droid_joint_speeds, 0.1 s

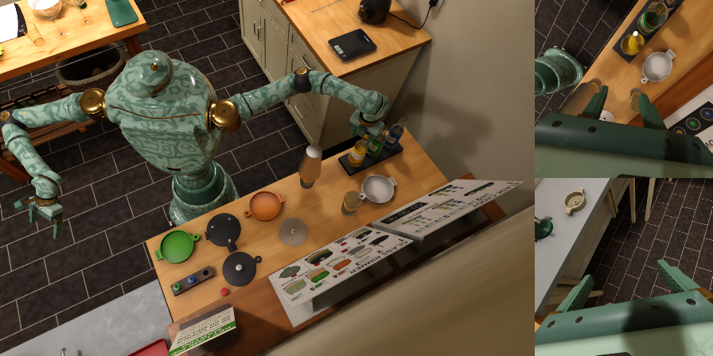R joints 86 77 -88 126 71 -91 -73, 478 -399 201, 58 -27 -77, -41 -91 1, 110. L joints 81 126 -64 73 143 -136 -30, 45 745 330, -3 1 -100, 49 87 0, 54. Torso joints 375. Base. Camera 790 476 1444, -44 -5 -90, -11 99 0

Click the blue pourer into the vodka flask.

[-0.02, -0.01, -0.01, -0.01, -0.02, 0.02, 0.00, 0.00, 0.36, -0.13, -0.19, 0.79, 0.00, -0.05, -0.26, 0.51, 0.006, 0.000, 0.000, 0.00]
